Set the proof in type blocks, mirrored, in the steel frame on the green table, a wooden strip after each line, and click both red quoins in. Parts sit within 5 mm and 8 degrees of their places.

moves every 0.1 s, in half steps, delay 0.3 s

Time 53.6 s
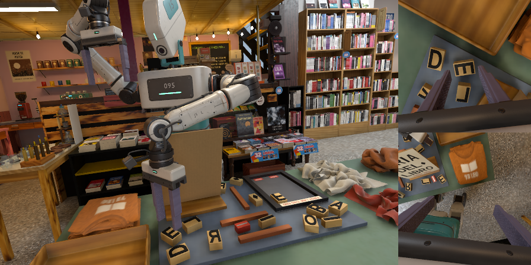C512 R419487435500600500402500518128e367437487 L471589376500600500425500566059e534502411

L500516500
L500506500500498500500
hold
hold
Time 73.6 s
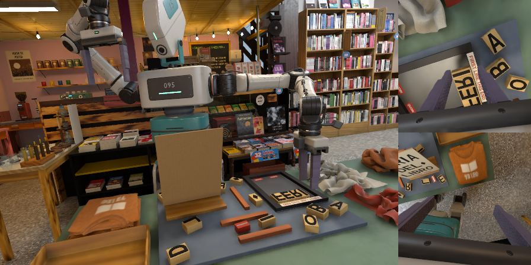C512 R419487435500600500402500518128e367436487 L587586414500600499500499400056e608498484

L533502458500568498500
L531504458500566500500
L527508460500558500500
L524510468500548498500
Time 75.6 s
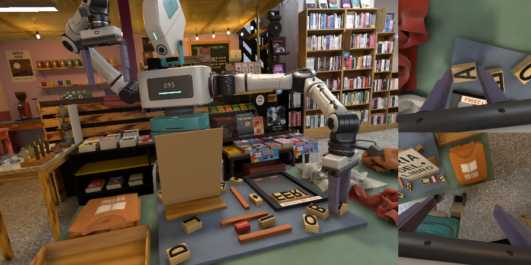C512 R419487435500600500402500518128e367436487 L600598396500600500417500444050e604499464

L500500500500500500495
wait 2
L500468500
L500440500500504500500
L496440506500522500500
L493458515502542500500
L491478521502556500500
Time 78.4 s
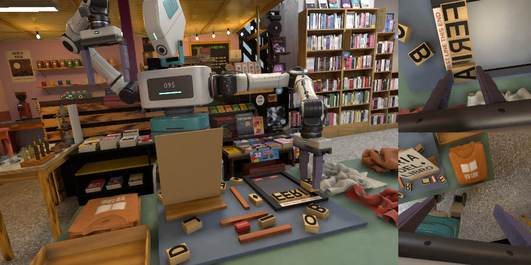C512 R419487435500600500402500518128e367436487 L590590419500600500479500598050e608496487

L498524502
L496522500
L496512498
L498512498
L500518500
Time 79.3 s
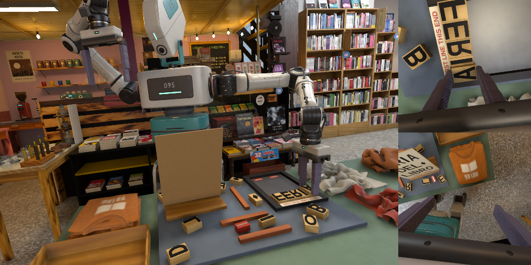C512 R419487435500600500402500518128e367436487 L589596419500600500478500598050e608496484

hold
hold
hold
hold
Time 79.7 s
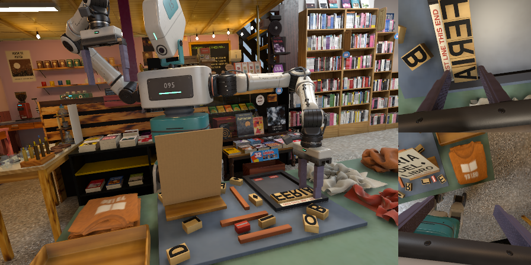C512 R419487435500600500402500518128e367436487 L590598418500600500478500598060e608496483

hold
L500474500
L496448496
L472446478
L449458457500500500469
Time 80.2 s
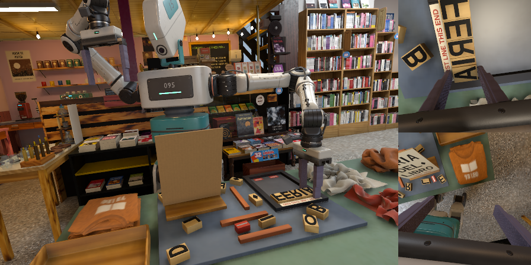C512 R419487435500600500402500518128e367436487 L590597418500600500478500598056e608496483

L430476441
L419490432
L415498430500498500500
L415502430
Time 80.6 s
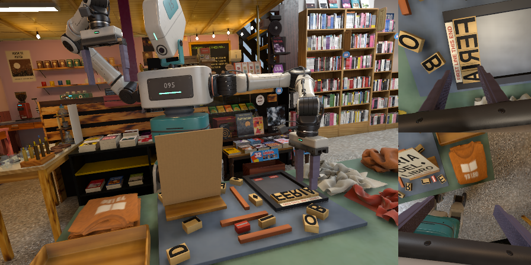C512 R419487436500600500402500518128e367436487 L582586412500600500478500598056e608496481

L415502430e461504402
L415502428e453496405
L415504428e446500410
L417506432
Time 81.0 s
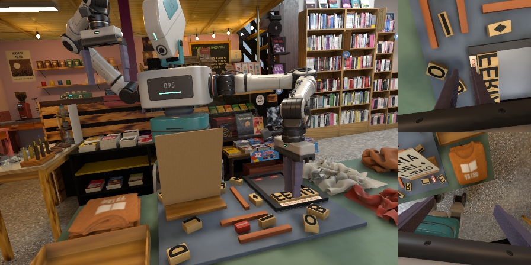C512 R419487435500600500402500518128e367436487 L563586396500600500478500597025e603499460

L426508439
L438510448500498500500
L460512467
L477512482
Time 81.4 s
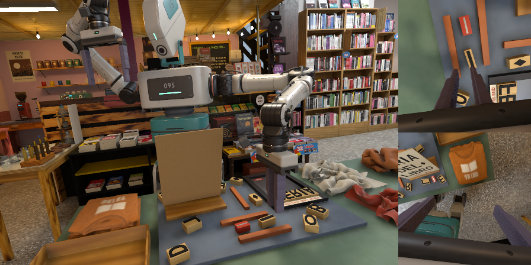C512 R419487435500600500402500518128e367436487 L544587380500600500478500597025e590499439

L491506491
L498502498
hold
hold
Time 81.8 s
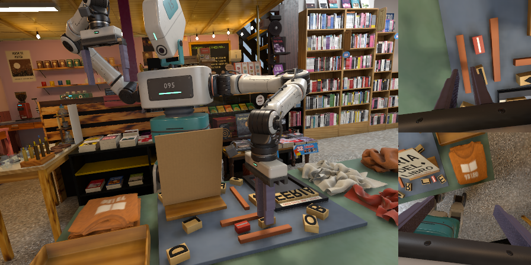C512 R419487435500600500402500518128e367436487 L536589373501600501477499597025e581501430

hold
hold
L500524500
L500546502498498502500
L500544502
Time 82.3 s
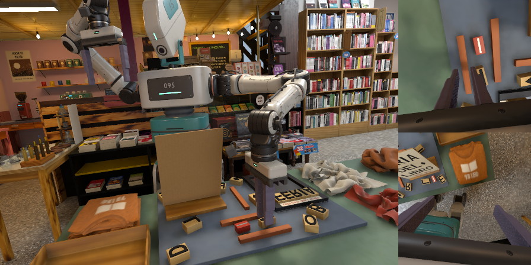C512 R419487435500600500402500518128e367436487 L537590373501600500477500597025e581501430

L502532500
L500524500
L498520500500500500487
L500510500500502500500
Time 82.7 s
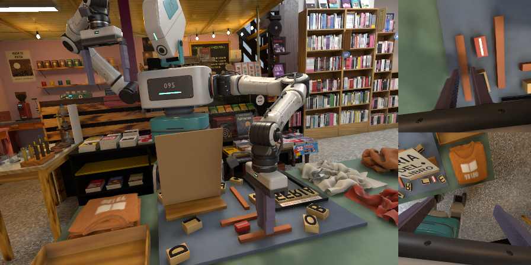C512 R419487435500600500402500518128e367436487 L537597374500600500476500597025e581504430

hold
L500500500
hold
hold
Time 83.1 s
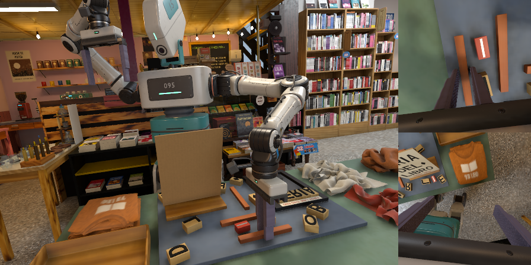C512 R419487435500600500402500518128e367436487 L537601374500600500477500597025e580506429

L500500500500500500495
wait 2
L500468500
L502438504
L516438523e527466520
L533456548502502498500e543474539
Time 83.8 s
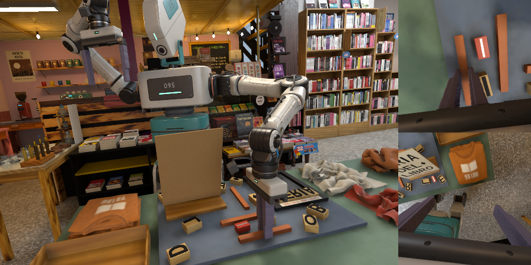C512 R419487435500600500402500518128e367436487 L537600374500600500477500597016e580506429

L549476569502502498500e554486556
L558492582502500498500
L560498586502500498500
L560500588
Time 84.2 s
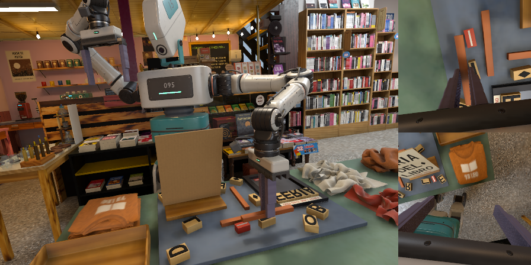C512 R419487435500600500402500518128e367436487 L541588381500600499478501597016e586500435

L558502588502502498500
L558504588502502496500
L560506588
L558508584
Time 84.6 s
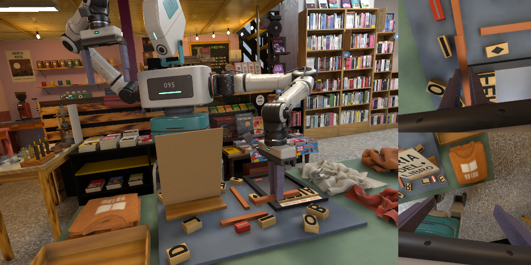C512 R419487435500600500402500518128e367436487 L555588400502600499478501597016e599499453

L549508573502500498500
L540510559e508494564
L527512538e507498544
L516510521502500500500e504500524
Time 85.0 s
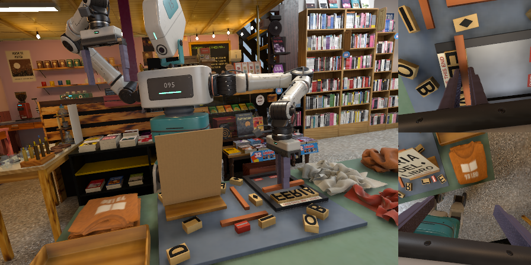C512 R419487436500600500402500518128e367436487 L568589419503600500478501598016e607497474

L507506510
hold
hold
hold
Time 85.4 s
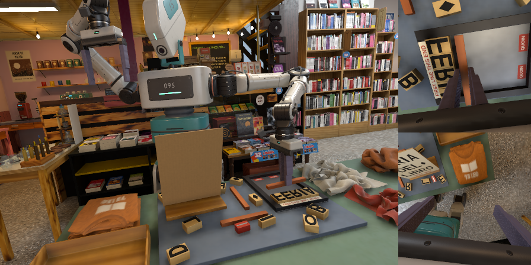C512 R419487436500600500402500518128e367437487 L573591427504600501479500598016e608496485

L502520498
L502536498
L498528498
L494512498
L496510500498500502500
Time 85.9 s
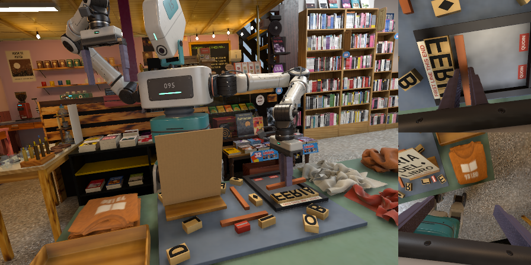C512 R419487436500600500402500518128e367437487 L573593427504600501478500598016e608496484

L500514500498500506500
L502512500498500506500
L502510500498500504510
L500506500498500502504
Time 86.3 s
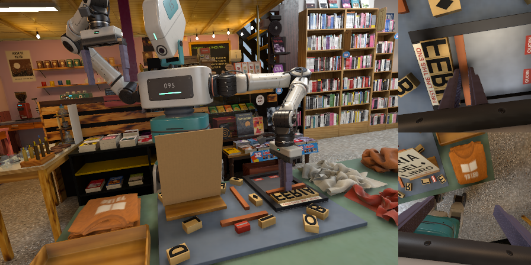C512 R419487435500600500402500518128e367437487 L572598427504600501478500598016e608496482

hold
L502500496500500500500
hold
hold
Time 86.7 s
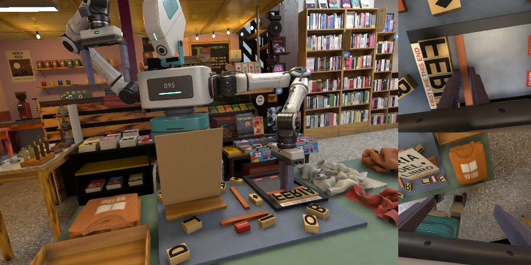C512 R419487436500600500402500518128e367437487 L572600427500600500478500598026e608496483

hold
hold
L500490500
L500480500
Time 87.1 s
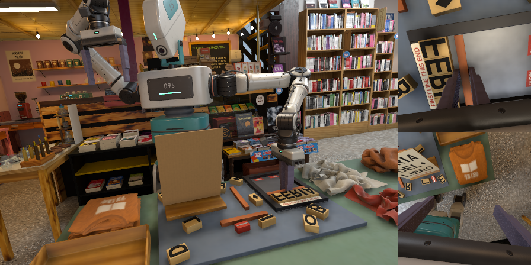C512 R419487435500600500402500518128e367437487 L572600427500600500478500598020e608496482

L500480502
L498486506
L492494531
Re500498500 L488502551e501496542
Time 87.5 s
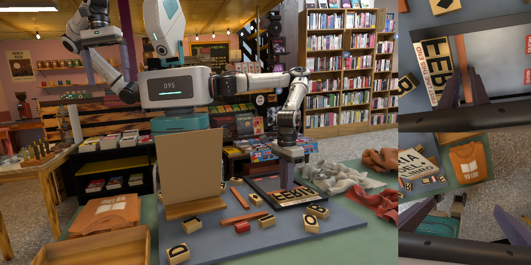C512 R419487435500600500402500518128e367437487 L573597427500600500478500598020e608496484

L491516541
L499524510
L503520488
L504508474
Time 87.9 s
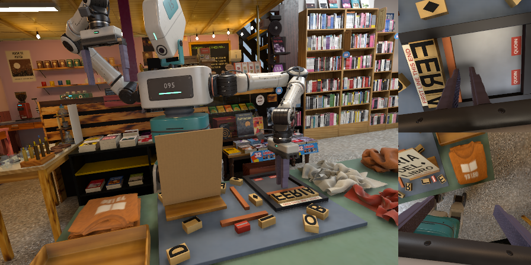C512 R419487436500600500402500518128e367436487 L571597434500600500478500598020e608495489

L504502478
L503500488
L500498500
L498498504
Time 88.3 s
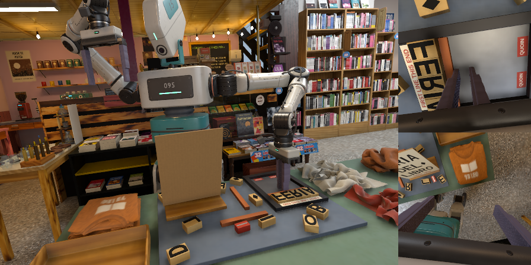C512 R419487435500600500402500518128e367436487 L571600431500600500478500598020e608496486

L500500506
L500500504
hold
hold
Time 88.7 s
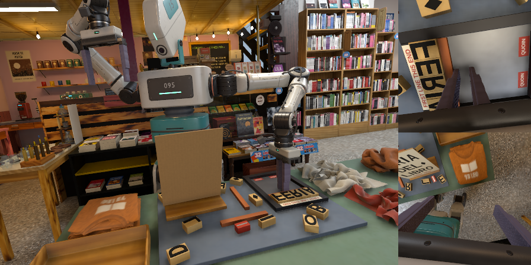C512 R419487435500600500402500518128e367436487 L571600431500600500478500598020e608496486

L500464500
L498430498
L481432491500498500500
L461452483500496500539
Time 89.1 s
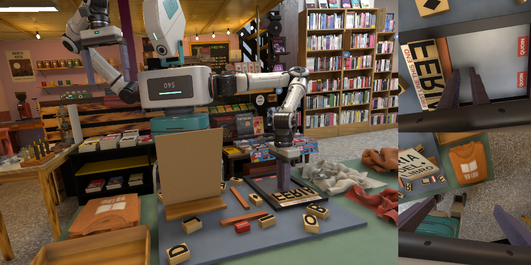C512 R419487435500600500402500518128e367436487 L571599432500600500478500598020e608495486

L440474470502494500500
L425492463502494500500
L419502460500494500500
L419506462500494500500
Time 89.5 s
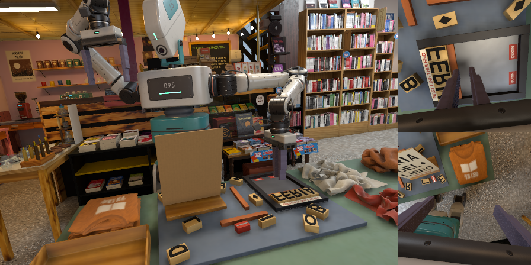C512 R419487436500600500402500518128e367436487 L565586429500600499476501597020e608495488

L431510467500494500500
L446512474
L465514482500498502500e483502455
L481512491e490496477
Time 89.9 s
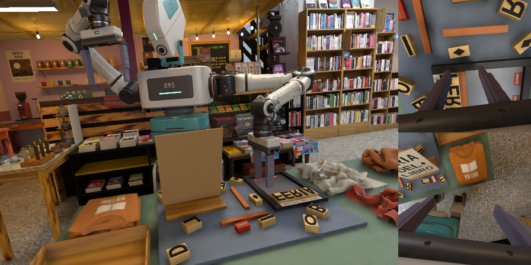C512 R419487435500600500402500518128e367436487 L548586420501600500472500596059e605498467

L494506496
hold
hold
L500500500
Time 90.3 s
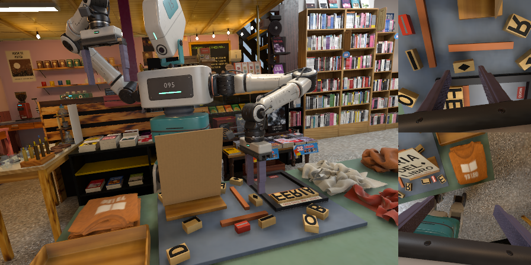C512 R419487435500600500402500518128e367436487 L541589417500600501470500595059e601499456

L500504500
L500526498498498500500
L498546498
L498544500
L500530500500500500487
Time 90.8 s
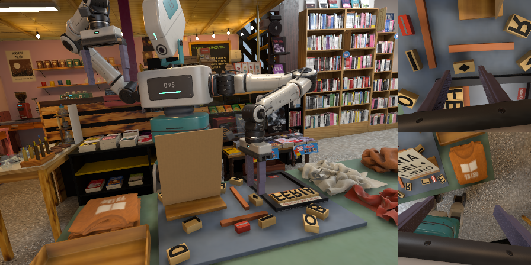C512 R419487435500600500402500518128e367436487 L541590416500600500470500595059e601499456

L500514500
L500504500500502500500
hold
hold
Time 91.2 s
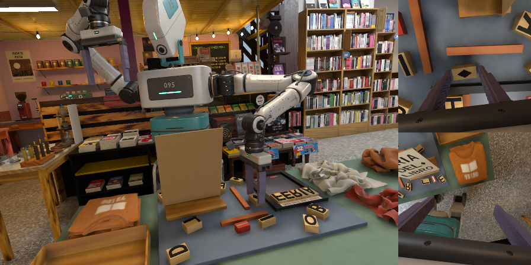C512 R419487435500600500402500518128e367436487 L541598416500600500469500595059e600501454

hold
hold
L502500500500500500495
hold
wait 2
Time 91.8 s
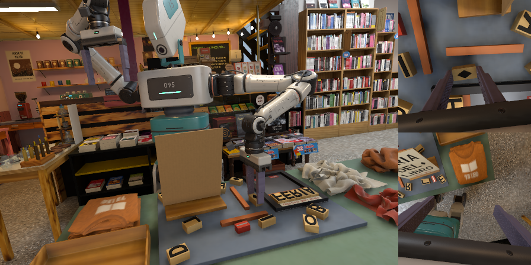C512 R419487435500600500402500518128e367436487 L541599416500600500470500595050e599501453

L500468500
L504440504
L524444522500504500500
L547464543500510500500
L560488550500510500500
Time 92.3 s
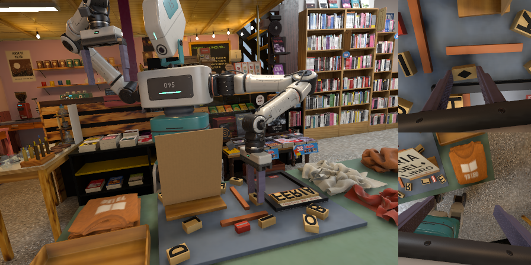C512 R419487435500600500402500518128e367436487 L541596416500600500470500595050e600501455

L558504548502508500500
L539512535502506500500
L521514519
L509510507500502498500
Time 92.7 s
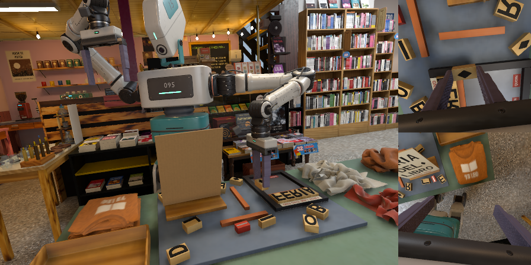C512 R419487436500600500402500518128e367436487 L550587424500600499475501597050e606497470

hold
hold
hold
L500524500
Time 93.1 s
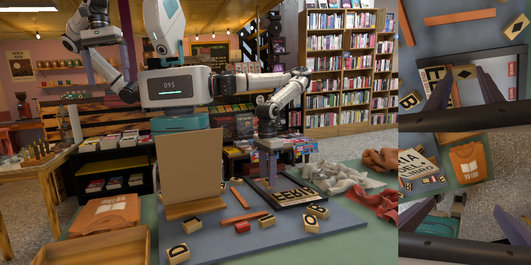C512 R419487435500600500402500518128e367436487 L556590429500600500478500598050e607496478

L500544500
L498538496
L495520490500500502510
L495506492500500502506
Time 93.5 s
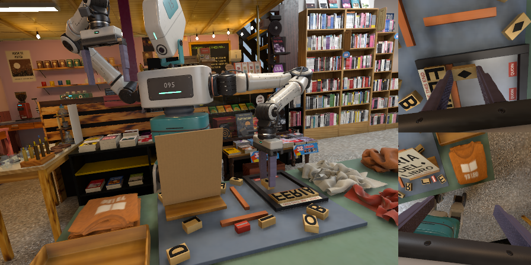C512 R419487436500600500402500518128e367436487 L556592429500600500478500598050e607497477

hold
L500500498
hold
hold
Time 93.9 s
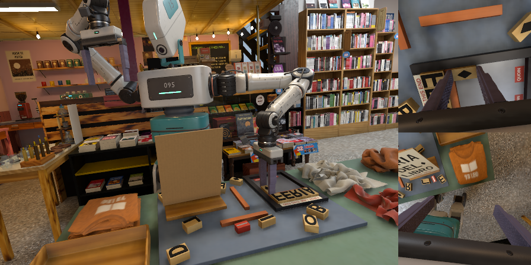C512 R419487435500600500402500518128e367436487 L555597428500600500479500598050e606497473

hold
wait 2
L500474500
L496452496500498500500
L476466470500490500500
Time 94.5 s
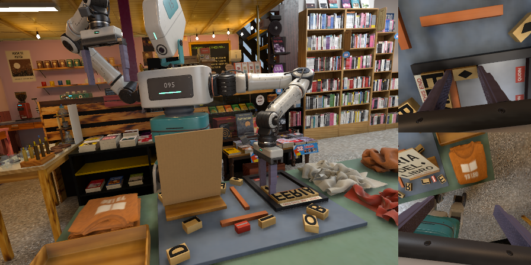C512 R419487435500600500402500518128e367436487 L555597428499600500479500598056e606497473

L454490443500482500503
L441502426500472500500
L432502419500464500500e456512391
L426498419500456500500e446504392
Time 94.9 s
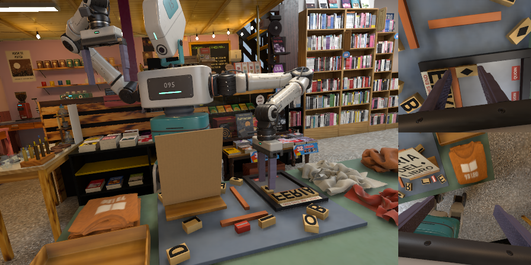C512 R419487436500600500402500518128e367436487 L553591425499600500475500597056e606497472

L426496421500452500500
L425498425500448500500
L421500427500444500500
L419498428498440500500
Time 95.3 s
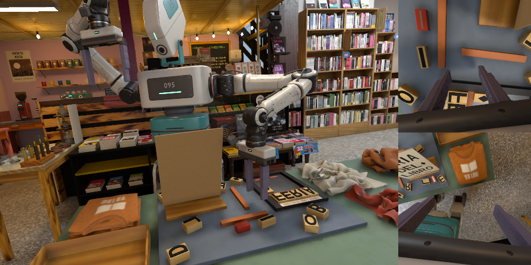C512 R419487435500600500402500518128e367436487 L538591408500600500450500587059e597500449

L419496430498436500500
L419496432498434500500e420508441
L415496434498434500500e416504448
L413496434498436502500e413506454
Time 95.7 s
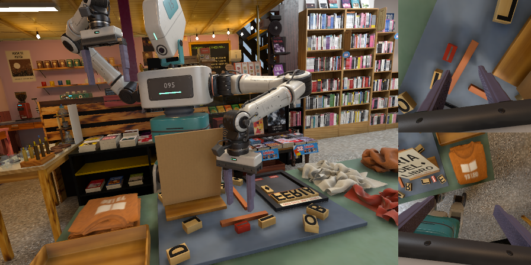C512 R419487435500600500402500518128e367436487 L521591391500600500419500558059e582502430

L413496436498436502500e405506459
L413496438498436500500
L414496440498440500500
L424498449498452500500
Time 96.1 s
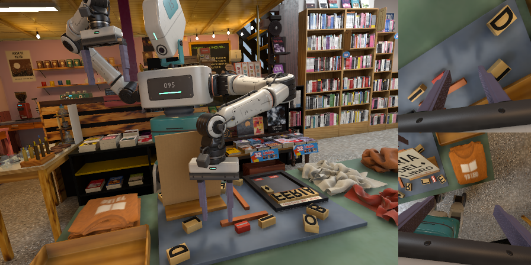C512 R419487435500600500402500518128e367436487 L502590376500600500401500511059e562504418

L439498458498466500500
L462498471498480500500
L477498482498490500500
L489500491
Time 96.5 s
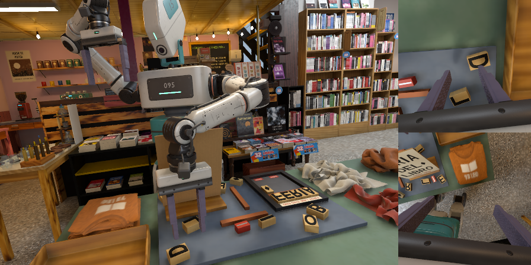C512 R419487435500600500402500518128e367436487 L484589363500600501405500468059e539506412

hold
hold
hold
hold
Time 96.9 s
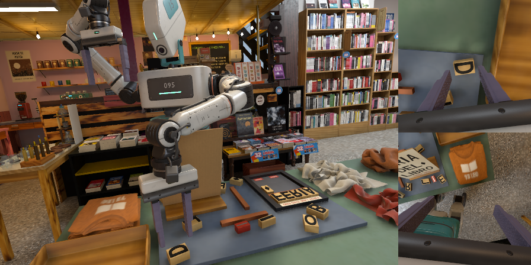C512 R419487435500600500402500518128e367436487 L477589359500600500409500458059e529507411

L502526500500498502500
L502548500
L500548500500498500500
L500530498500500500487
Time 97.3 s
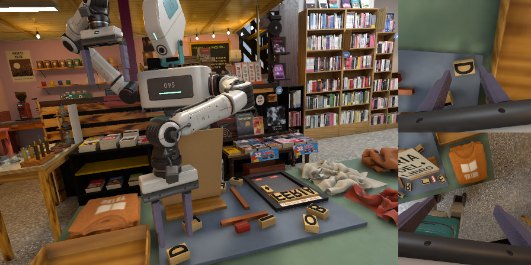C512 R419487435500600500402500518128e367436487 L477589359500600500409500458059e529507411

L500516500
L500504500
hold
hold
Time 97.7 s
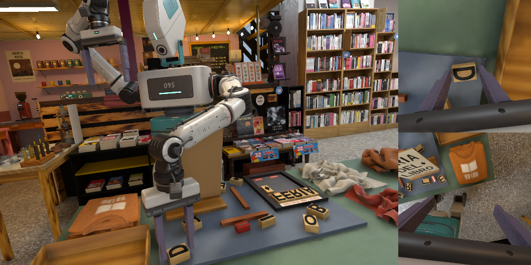C512 R419487435500600500402500518128e367436487 L478598359499600500410500457059e528512412

hold
L500500500500502500495
hold
hold
L500468500
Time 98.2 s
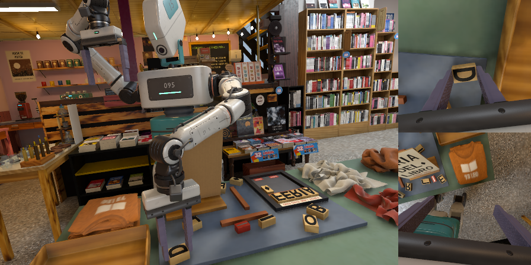C512 R419487435500600500402500518128e367436487 L478598359499600500410500457050e527512412

L504440504500502500500e524462492
L529444518500516500500
L557468538500534500500
L576486551500550500500
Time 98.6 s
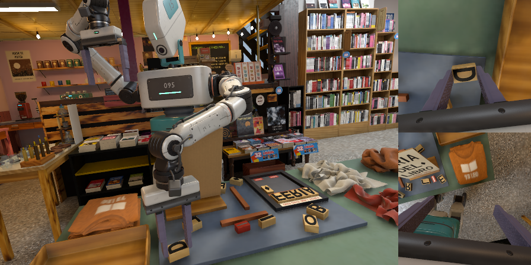C512 R419487435500600500402500518128e367436487 L478594359499600500409499458050e528511412

L582494558502560500500
L586500560504562498500
L587502562504562498500e595486535
L585504562502560500500e591488542
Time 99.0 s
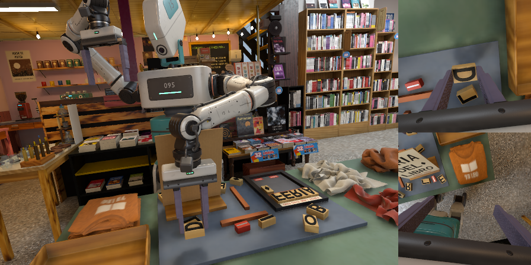C512 R419487435500600500402500518128e367436487 L491587368499600499401499487050e547505413

L585502562502560500500e590490550
L585502564502558498500e580492553
L583502564500556498500e576492559
L581502564500554500500e573492565
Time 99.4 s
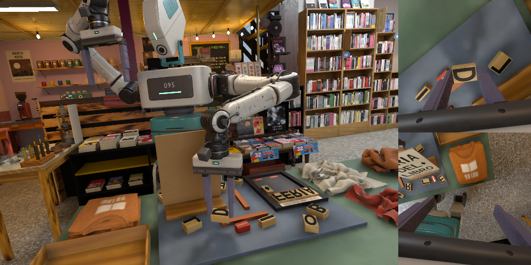C512 R419487435500600500402500518128e367436487 L509587381499600500406499533050e568502421

L581500564502552500500e571492573
L581498566502550500500e568490581
L579498569502546500500
L577498569502544500500
